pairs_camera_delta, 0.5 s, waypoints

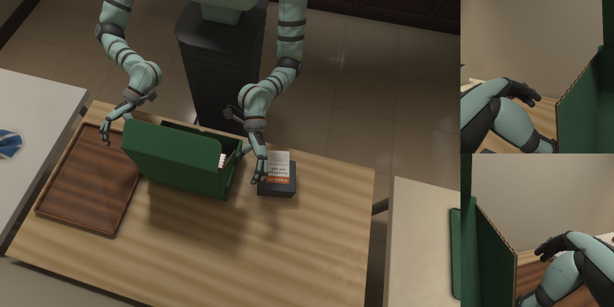R -321 -41 791, 5 95 32, -91 18 -38, 70, tips 14 -4 104, 18 79 106, 3 78 105. L 44 51 741, -41 83 39, -60 -56 57, 68, tips 14 2 104, 20 -78 106, 5 -79 105. Base. Camera 903, -2 -39 -92

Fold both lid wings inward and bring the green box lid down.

R: position x=+19 y=+9 z=-13 rotation rx=+0.6 ry=-6.0 rz=-20.9 grip=-2 thumb thumb_x=+1 thumb_y=+1 thumb_z=+0 index index_x=+0 index_y=+0 index_z=+0 middle middle_x=+0 middle_y=+0 middle_z=+0 | L: position x=-24 y=-1 z=-7 rotation rx=+2.3 ry=+7.0 rz=+20.7 grip=+1 thumb thumb_x=-1 thumb_y=+1 thumb_z=+0 index index_x=+0 index_y=+0 index_z=+0 middle middle_x=+0 middle_y=+0 middle_z=+0 | base forward=+0 left=+0 turn_left=+0.0
